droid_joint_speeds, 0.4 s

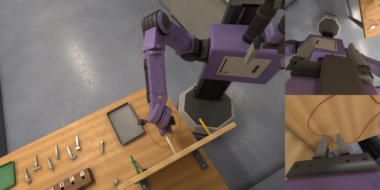R joints 163 33 6 103 129 82 55, 463 -318 60, -8 14 -99, -93 -36 3, 26. L joints 160 4 80 65 39 -150 131, 292 -34 378, 0 0 -100, 0 -100 0, 94. Torso joints 591. Camera 700 -307 851, -44 -17 -88, -18 98 -10

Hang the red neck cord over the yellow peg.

[-0.02, -0.14, 0.16, 0.30, -0.14, -0.36, 0.09, 0.79, 0.00, 0.00, 0.00, 0.01, -0.01, 0.01, 0.00, 0.00, 0.002]
